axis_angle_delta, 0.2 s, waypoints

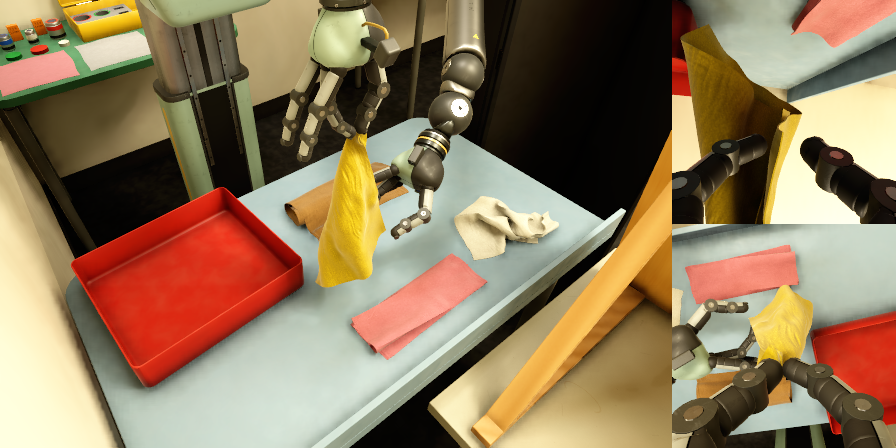R 580 -52 383, 11 0 -99, -9 -100 -1, 0, tips 0 -10 146, 23 86 141, 0 7 148, -23 86 141. L 584 21 158, 27 -84 -47, 95 31 0, 22, tips 0 20 145, 23 -99 132, 0 -19 146, -23 -101 131. Base. Camera 984 -375 714, -58 41 -70, 60 80 -2

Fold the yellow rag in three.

right position: 0.0 0.0 0.0; thumb: 0.0 0.6 -0.2; index: 0.0 0.0 0.0; middle: 0.0 -1.0 -0.4; ring: 0.0 -0.1 0.0
left position: 0.1 -0.6 -0.4; rotation: 0.47 -0.47 0.75 0.1; gripper: 2.2; thumb: 0.0 -0.1 0.0; index: 0.0 -0.4 -0.4; middle: 0.0 0.0 0.0; ring: 0.0 -0.2 -0.1
base: 0.0 0.0 0.0
